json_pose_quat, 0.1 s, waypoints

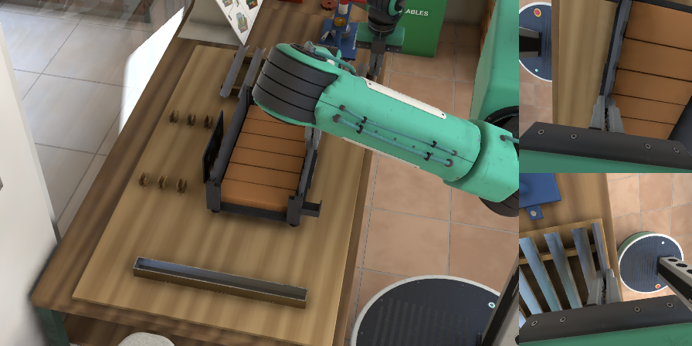R 373 -325 73, -1 0 -100, -100 -9 1, 4. L 451 24 107, 0 0 -100, 100 8 0, 4. Base. Camera 252 1129 1121, 19 -68 -71, -96 -29 2
{"right": {"position": [0.373, -0.325, 0.073], "rotation": [0.004, 0.739, -0.674, -0.002], "gripper": 0.004}, "left": {"position": [0.451, 0.024, 0.107], "rotation": [0.001, -0.678, -0.735, 0.000], "gripper": 0.004}, "base": [0.000, 0.000, 0.000]}

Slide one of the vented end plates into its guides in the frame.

{"right": {"rotation": [0.000, 0.740, -0.672, 0.002], "gripper": 0.000}, "left": {"position": [0.451, 0.024, 0.099], "rotation": [0.000, -0.678, -0.735, 0.000], "gripper": 0.000}, "base": [0.000, 0.001, -0.001]}
